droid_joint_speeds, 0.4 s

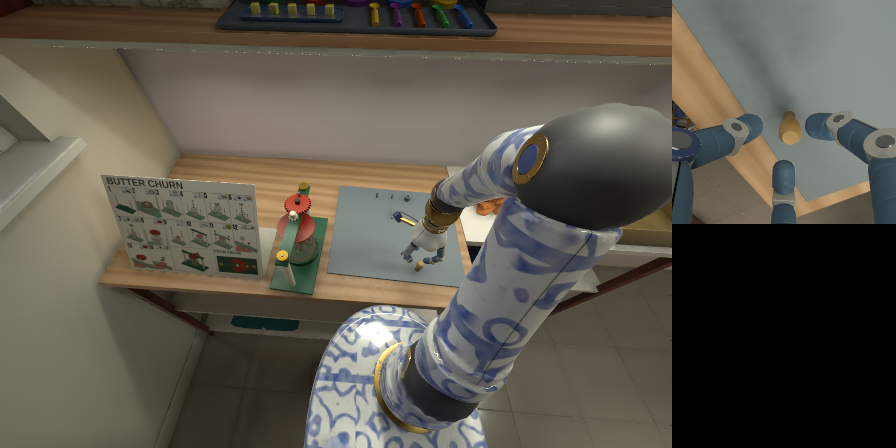R joints 18 15 9 133 -4 33 54, 380 -54 93, 0 0 -100, 50 -87 -1, 37, tips 0 -26 147, 23 13 147, -23 13 147. Torso joints 523. Base. Camera 13 156 737, 58 4 -81, 7 -100 0

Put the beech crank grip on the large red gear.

[0.10, 0.06, -0.05, 0.01, 0.00, -0.07, -0.14, 0.74, 0.000, 0.000, 0.000, 0.000, 0.000, 0.000, 0.000, 0.000, 0.000, 0.000, 0.000, 0.000, 0.000]
